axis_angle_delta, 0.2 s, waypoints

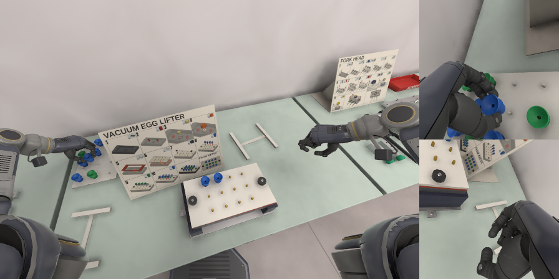R 421 -361 193, 1 0 -100, 42 91 1, 7, tips 17 30 107, 18 63 108, 7 43 74, -10 40 66, -21 39 59. L 469 525 86, 0 0 -100, -78 63 0, 20, tips 15 -28 124, 24 -63 126, 6 -63 125, -10 -42 56, -22 -41 51. Base. Head 0 52. Camera 108 1 673, 61 0 -79, 0 -100 0

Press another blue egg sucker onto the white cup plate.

right position: 0.0 0.0 0.0; thumb: 0.0 0.0 0.0; index: 0.0 0.0 0.0; middle: 0.0 0.0 0.0; ring: 0.0 0.0 0.0; little: 0.0 0.0 0.0
left position: -0.1 -0.7 5.4; rotation: -0.08 0.01 1.00 0.7; gripper: 0.5; thumb: 0.3 -2.0 -0.6; index: -0.2 1.1 -0.3; middle: 0.0 0.9 -0.3; ring: -0.1 0.0 0.0; little: 0.0 0.0 0.0
base: 0.0 0.0 0.0
head: 0.0 -0.1
